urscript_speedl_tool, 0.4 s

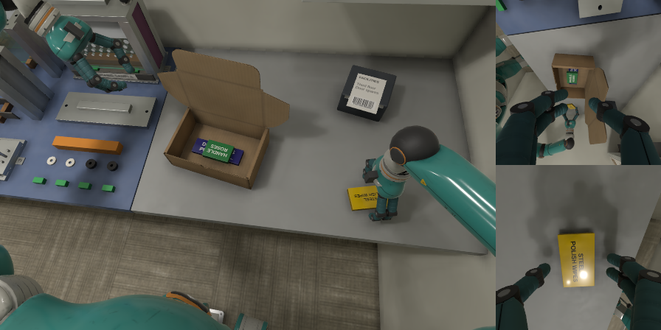R 240 691 232, 0 100 -1, 8 -1 -100, 83, tips 0 -50 145, 12 50 146, -12 50 147. L -318 482 452, 57 81 -16, 30 -3 95, 30, tips 0 24 145, 12 -23 147, -12 -23 146. Base. Camera 1505, -8 90 42, 100 8 0

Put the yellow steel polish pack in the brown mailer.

speedl(in_tool([-0.003, 0.000, 0.021, 0.00, 0.00, 0.02]), a=5) # right
rq_move(86) # right
set_thumb([0.000, 0.000, 0.000]) # right
set_index([0.000, 0.000, 0.000]) # right
set_middle([0.000, 0.000, 0.000]) # right
speedl(in_tool([0.000, 0.000, 0.000, 0.00, 0.00, 0.00]), a=5) # left
rq_move(194) # left
set_thumb([0.000, 0.000, 0.000]) # left
set_index([0.000, 0.000, 0.000]) # left
set_middle([0.000, 0.000, 0.000]) # left
set_base([0.000, 0.000, 0.000])
